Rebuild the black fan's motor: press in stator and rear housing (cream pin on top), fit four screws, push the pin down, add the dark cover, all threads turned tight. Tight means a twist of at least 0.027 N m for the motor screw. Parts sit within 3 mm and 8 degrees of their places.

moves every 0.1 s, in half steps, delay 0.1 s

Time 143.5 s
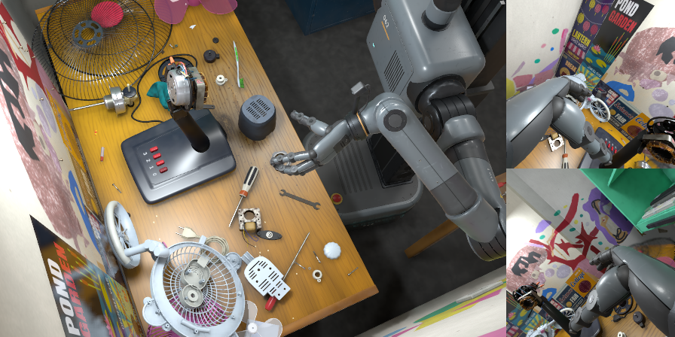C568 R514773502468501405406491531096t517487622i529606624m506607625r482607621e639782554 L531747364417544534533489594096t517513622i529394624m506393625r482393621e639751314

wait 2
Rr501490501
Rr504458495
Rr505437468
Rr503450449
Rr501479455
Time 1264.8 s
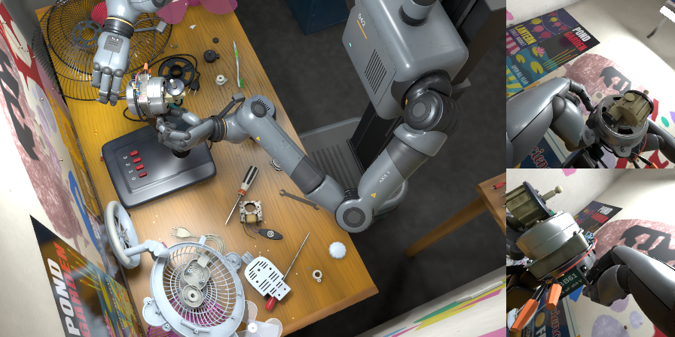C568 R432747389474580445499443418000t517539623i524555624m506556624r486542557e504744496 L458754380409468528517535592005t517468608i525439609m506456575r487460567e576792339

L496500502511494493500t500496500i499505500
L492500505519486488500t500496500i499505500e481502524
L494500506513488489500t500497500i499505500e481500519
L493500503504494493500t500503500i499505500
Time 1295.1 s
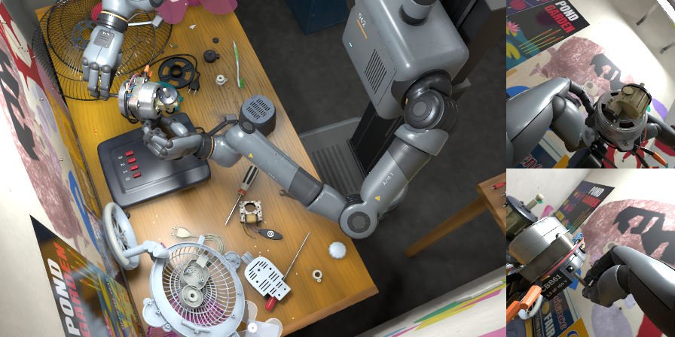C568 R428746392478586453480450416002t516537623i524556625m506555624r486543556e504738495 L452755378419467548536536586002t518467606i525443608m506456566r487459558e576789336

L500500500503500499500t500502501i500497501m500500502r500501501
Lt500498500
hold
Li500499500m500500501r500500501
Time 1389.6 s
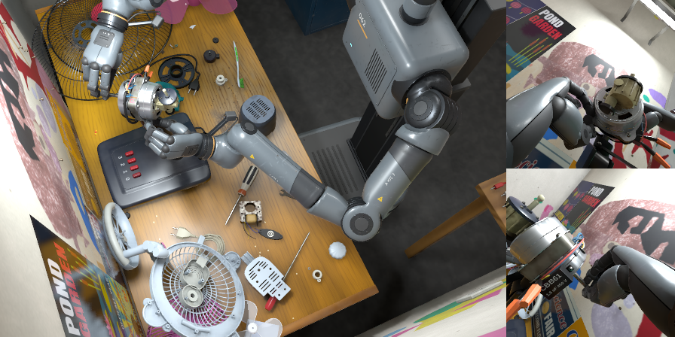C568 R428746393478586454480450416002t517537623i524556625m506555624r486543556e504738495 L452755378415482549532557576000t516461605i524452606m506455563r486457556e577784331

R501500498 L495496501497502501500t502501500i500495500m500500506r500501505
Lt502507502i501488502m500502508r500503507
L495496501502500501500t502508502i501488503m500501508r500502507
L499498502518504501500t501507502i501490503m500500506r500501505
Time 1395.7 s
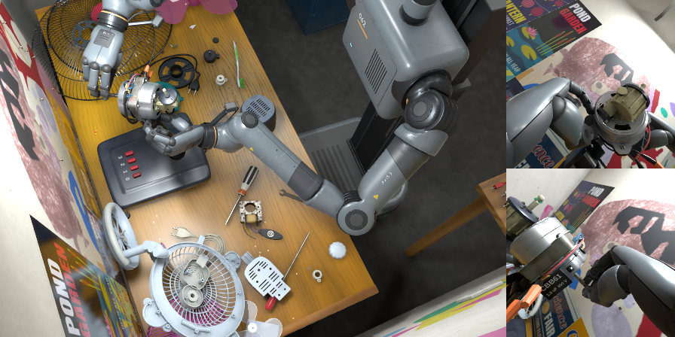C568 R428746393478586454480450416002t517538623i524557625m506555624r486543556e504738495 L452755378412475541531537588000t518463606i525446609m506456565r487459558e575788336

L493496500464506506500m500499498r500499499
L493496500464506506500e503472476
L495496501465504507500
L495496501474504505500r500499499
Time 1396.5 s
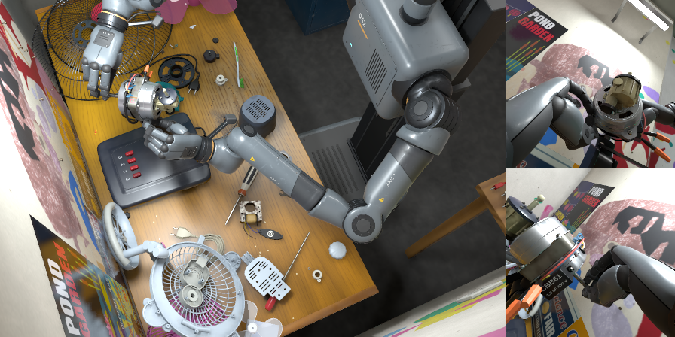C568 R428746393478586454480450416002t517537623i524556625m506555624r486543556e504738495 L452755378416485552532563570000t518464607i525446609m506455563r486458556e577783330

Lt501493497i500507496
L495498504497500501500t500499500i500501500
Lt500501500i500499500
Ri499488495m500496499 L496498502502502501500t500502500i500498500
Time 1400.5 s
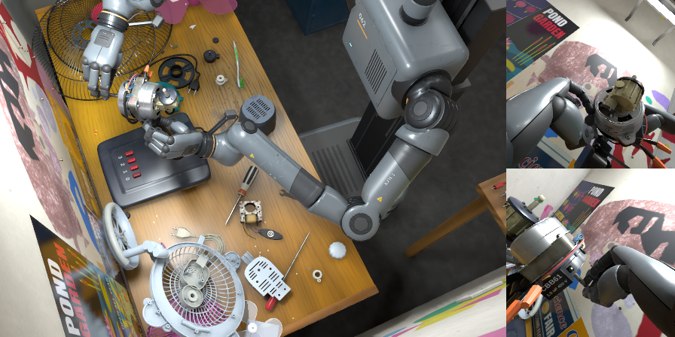C568 R428746393478586454480450416002t516537623i524556625m506555625r486543556e504738496 L452755378415483550532559574000t518463607i525445608m506456566r487458559e577784331

L495496501486502503500
Lt503483491i499515491m500499499
hold
Lt503482490i499516490m500500499r500499499
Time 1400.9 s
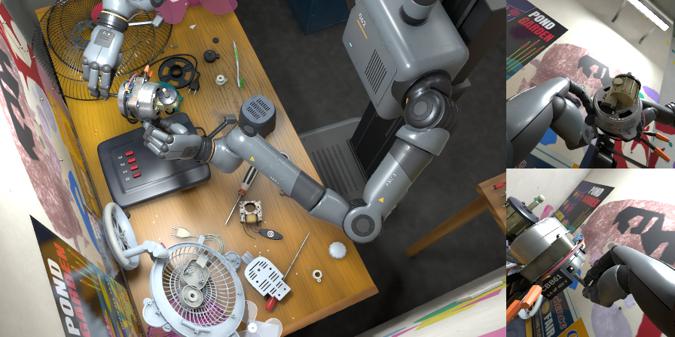C568 R428746393478586454480450416002t516537623i524556625m506555625r486543556e504738496 L452755378416485552532563570000t518463607i525446608m506455565r487458558e577783330

Lt501490495i499508495
L495498504497500501500t500499500i500500499m500500501r500501500
Lt500501500i500499500m500500501r500501501
Lt500502500i500498500
L496498502512502500500t500503500i500497500
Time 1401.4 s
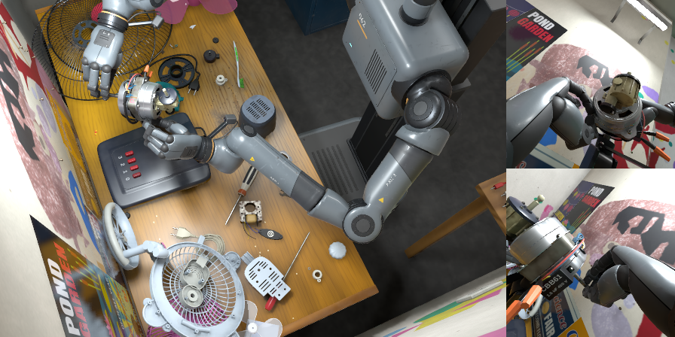C568 R428746393478586454480450416002t516537623i524556625m506555625r486543556e504738496 L452755378416485552532564570000t518464606i525445607m506455566r487458558e577783330

L499502502533506499500t500504501i500496501
L501504503547508500500t500504501i500496500
L500504504551506501500t500504501i500498500
L500504504541504502500
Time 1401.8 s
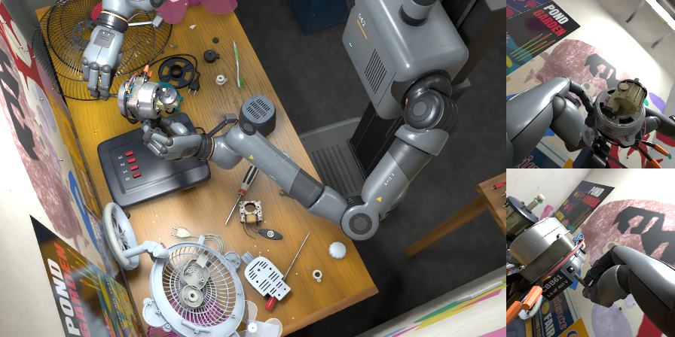C568 R428746392478586453480450416002t516538623i524556625m506555625r486543556e504738495 L452755378418473550535545582002t518466606i525441608m506455566r487458558e576789335

L499502502521502501500t500503502
hold
Le498494496
hold
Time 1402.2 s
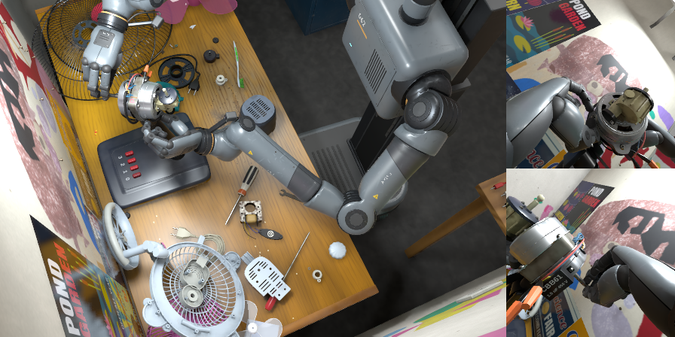C568 R428746392478586454480450416002t516538623i524556625m506555625r486543556e504738495 L452755378418466547536533587004t518469607i525441608m506455566r487458558e576790337

hold
L503512490502504504500t499504501i500496501m500501503r500501503
L506524475504508509500t499505501m500500505r500501505
L504536463507516519500t499502500i500496501m500500506r500501506
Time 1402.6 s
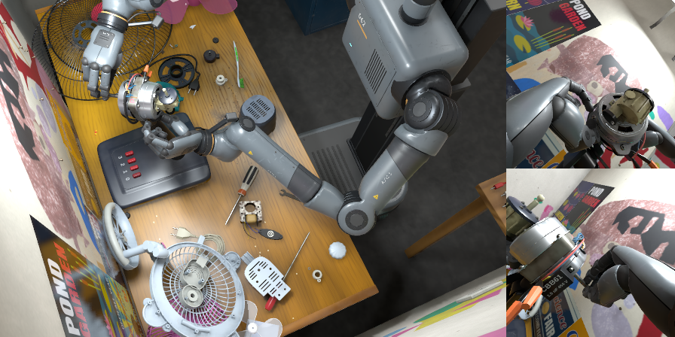C568 R428746393478586453480449416002t516538623i524557625m506555625r486543556e504738495 L452757377420464548537533587007t518471608i525439608m506456567r487459560e577791337

L500542458508526529500m500500505r500501505e498504508
Rt504516494m500495497 L494548459510532534500m500500504e473488509
L493540465511534535500t500499500r500500502
L498524480507524523500
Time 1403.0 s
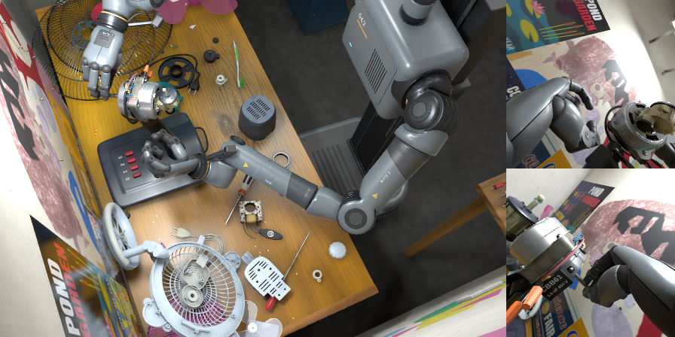C568 R428746392478586453480449416002t516538623i524556625m506555624r486543556e504738495 L452765369440446559546536581010t517472608i526436609m506456574r487460566e573790339

hold
hold
hold
hold
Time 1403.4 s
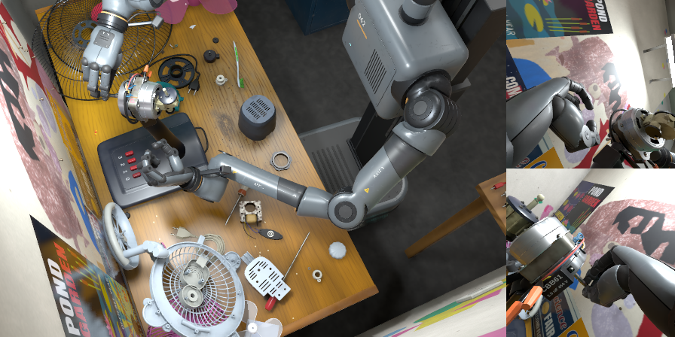C568 R428746392478586453480449416002t517538623i524557625m506555624r486543556e504738495 L453767367448441562550538578009t517471608i526436609m506456574r487460566e572789340

hold
Lt500501501i500498502m500500501
Lt500507508i501490510m500499512r500501505
Lt499522515i502475516m500486534r500499525
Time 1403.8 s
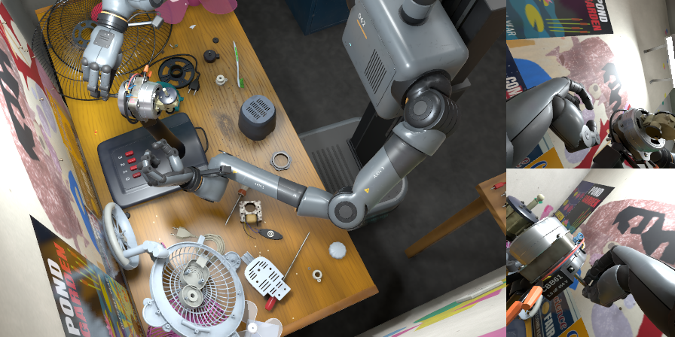C568 R428746392478586453480449416002t517538623i524557625m506555624r486543556e504738495 L453767367448441562550538578011t517472609i526435611m506456575r487460567e572789340

Lt500532513i503467512m500463545r499472549
Lt500531505i503472503m500443534r496445548
Lt501519500m500453514r495438525
Lt500510498i501494498m500473501r497464504
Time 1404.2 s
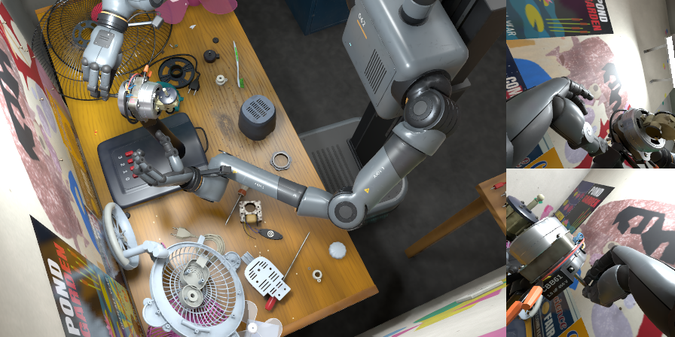C568 R428746392478586453480449416002t517538623i524557625m506555624r486543556e504738495 L453767367448441561550538578086t517507623i529398625m506410625r485422622e572789340

Lt500504499m500490499r498482497
hold
hold
Lr500499500
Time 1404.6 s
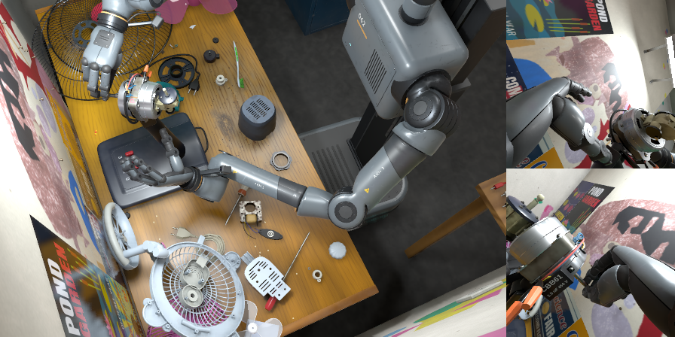C568 R428746392478586453480450416002t517538623i524557625m506555624r486543556e504738495 L453767367448441562550538578096t517513622i529394623m506393624r482393621e572789340

hold
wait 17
L511518509502494489500
Rt502515495m500495499 L524540519505486477500
L536560529507478462500
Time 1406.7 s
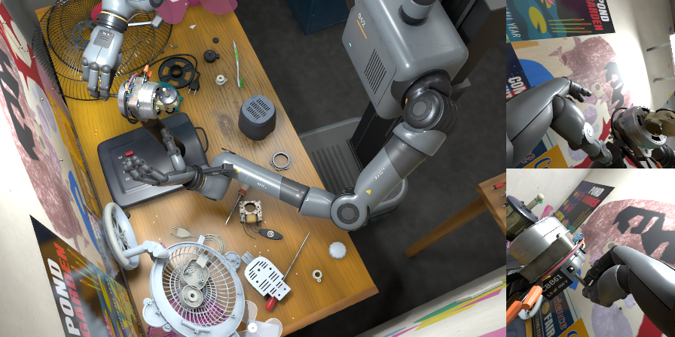C568 R428746392479586453480449416002t516538623i524557625m506556624r486543556e504738495 L455771369440445558548532581096t517513622i529394623m506393624r482393621e577793340

L542568539506474452500e580558511
L539568547506472448500e566548519
L530562551506472448500e540534522
L522558553505472445500e515524525
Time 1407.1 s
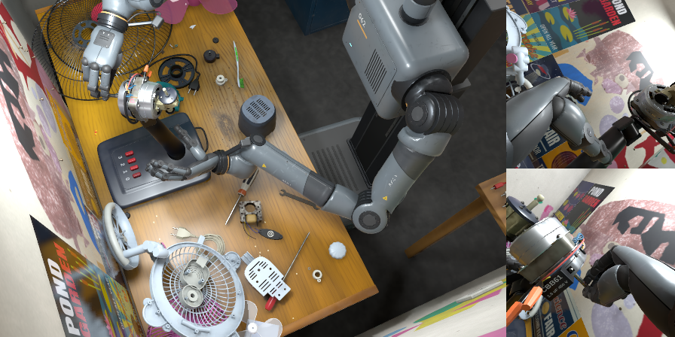C568 R428746392478586453480449416002t516538623i524557625m506555625r486543556e504738495 L462786377414469540538511592096t517513622i529394623m506393624r482393621e591804343

L515554552505472445500e493516531
L511550551504472444500
L510546553504474444500
L514544550504474444500
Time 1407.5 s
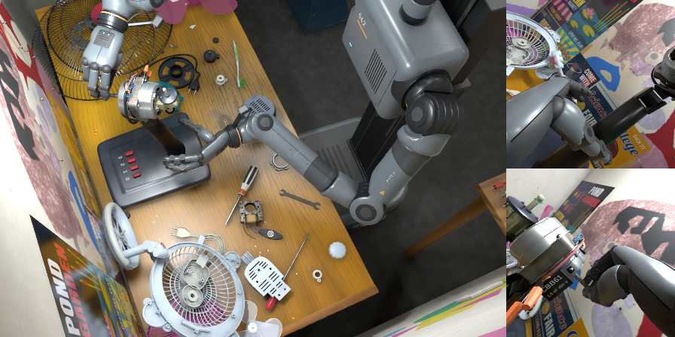C568 R428746392478586453480449416002t516538623i524557625m506555625r486543556e504738495 L465798387402507519519496598096t517513622i529394623m506393624r482393621e587807352

L519544546500474446500
L520538536499480455500
L520530524499486467500
L512516512499492483500
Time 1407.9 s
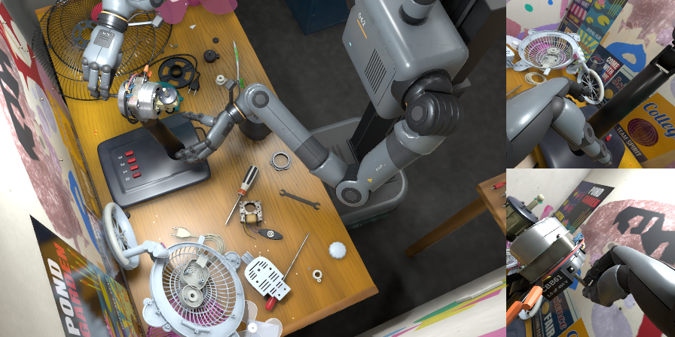C568 R428746392478586453480449416002t516538623i524557625m506555625r486543556e504738495 L470807395408539505502492600096t517513622i529394623m506393624r482393621e581809364

hold
hold
L501500498
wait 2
L499500497
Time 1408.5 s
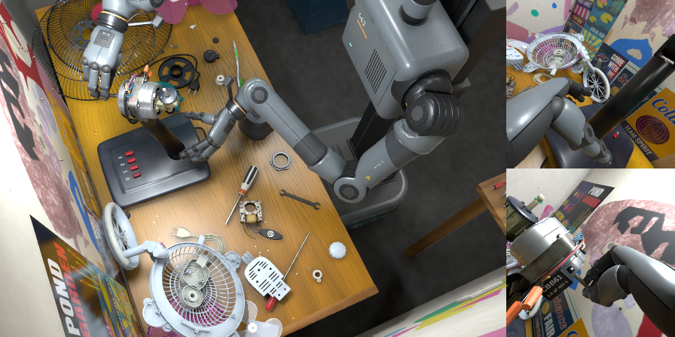C568 R428746392478586453480449416002t516538623i524557625m506555625r486543556e504738495 L470808395409541503500493600096t517513622i529394623m506393624r482393621e581809365

hold
hold
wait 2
Rt504515495m500494497
hold
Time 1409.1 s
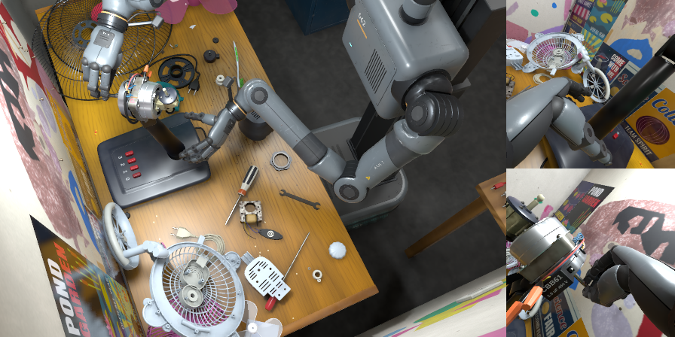C568 R428746392478586453480449416002t516538623i524557625m506555625r486543556e504738495 L470808395409541503500493600096t517513622i529394623m506393624r482393621e581809364

L498500499t500492502i499505501m500502500r500502500
L483512497t500489502i499510501m500508500r501508500
L461524495t500490501m500513500r501512500e478490505
L454528495t500494500i499506500m500512500r501511500e471488508
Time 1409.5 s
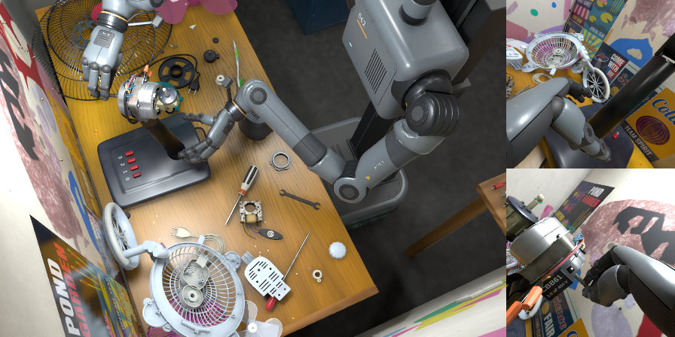C568 R428746392478586453480449416002t517538623i524556625m506555625r486543556e504738495 L467810395409541503500493600088t517504624i528402624m506399624r483399621e579808365

L457524497t500496500i500505500m500506500r500505500e474488512
L462520500t500493501i500506501r500503500
L465514500t500498500i500502500m500501500
L478510501
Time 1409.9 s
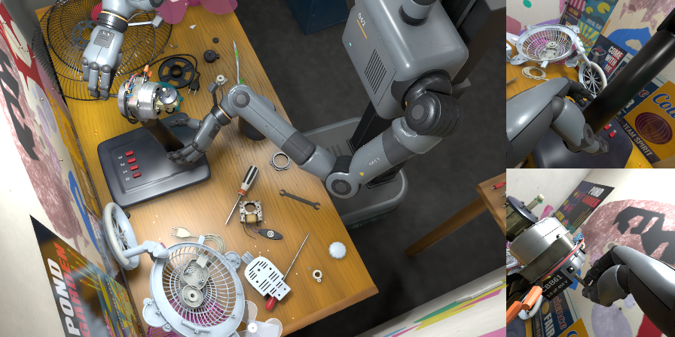C568 R428746392478586453480449416002t517538623i524556625m506555625r486543556e504738495 L458815394409541503500493600073t517497624i528409625m506407624r483407621e573805368

hold
hold
hold
hold
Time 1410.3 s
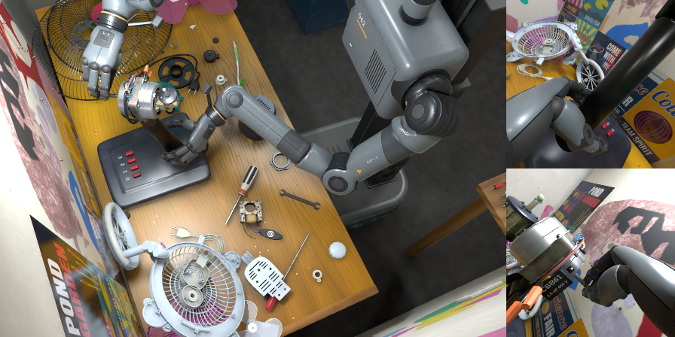C568 R428746392478586453480449416002t517538623i524556625m506555625r486543556e504738495 L456816394409541503500493600074t517498623i528408624m506408624r483408621e573805369

Lt500495500i499506500m500505500r500505500
hold
Lt500495500i499506500m500505500r500505500
Lt500495500i499506500m500505500r500505500
Lt500495500i499506500m500505500r500505500
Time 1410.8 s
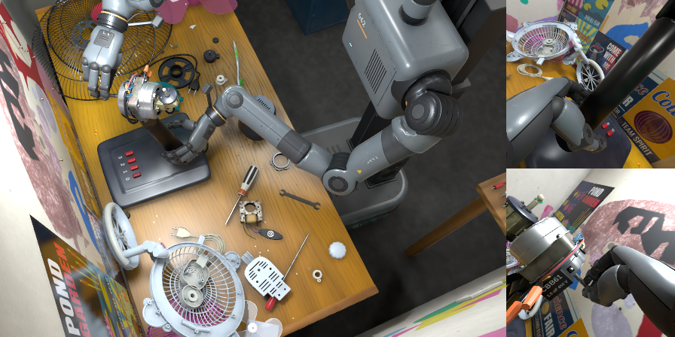C568 R428746392478586453480449416002t517538623i524556625m506555625r486543556e504738495 L456816394409541503500493600063t517493623i527415624m506413624r484413621e573805369

Lt500495500i499506500m500505500r500505500
Lt500496500i500505500m500505500r500505500
Lt500496500i500505500m500505500r500505500
Lt500496500i500500501m500505500r500501500
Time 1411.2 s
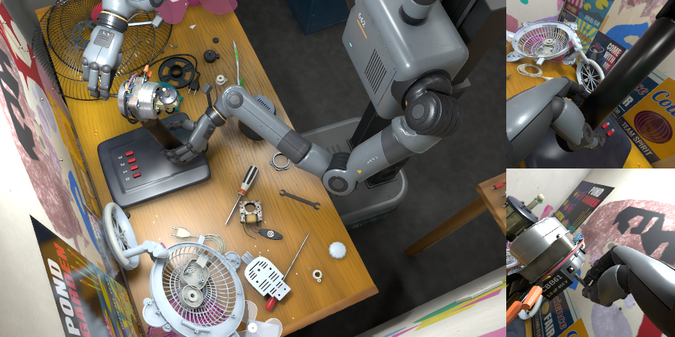C568 R428746392478586453480449416002t517538623i524556625m506555625r486543556e504738495 L456816394409541503500493600051t517488623i526421624m506420624r484419621e573805369

Lt500496500i500499500m500499500r500499500
Lt500496500m500499500
Lt500496500
Lt500496500
Lt500496500
